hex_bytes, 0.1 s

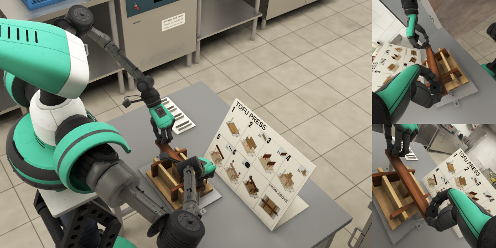R 51 1253 978, 0 100 0, 47 0 88, 29, tips 15 25 124, 24 69 125, 6 70 125, -10 43 56, -22 42 51. L -89 1254 1186, -1 100 0, -64 -1 77, 29, tips 16 -25 124, 24 -68 125, 6 -69 125, -10 -43 56, -22 -41 51. Base. Camera 1409, 0 70 71, 100 -1 0

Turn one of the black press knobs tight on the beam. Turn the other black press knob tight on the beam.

7FB8088007FF801874DA48008008008008008008008008008008008008008008008008008007FB7FD875DBB800800800800800800800800800800800800800800800800800800
